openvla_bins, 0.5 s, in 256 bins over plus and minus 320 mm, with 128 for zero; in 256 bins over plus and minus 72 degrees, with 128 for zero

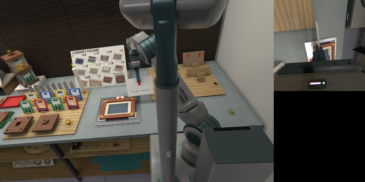R 10 -73 1045, 15 94 29, -5 30 -95, 1. Base. Camera 768, -13 -77 -63

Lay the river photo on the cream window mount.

82 153 116 111 130 129 0 128 128 128
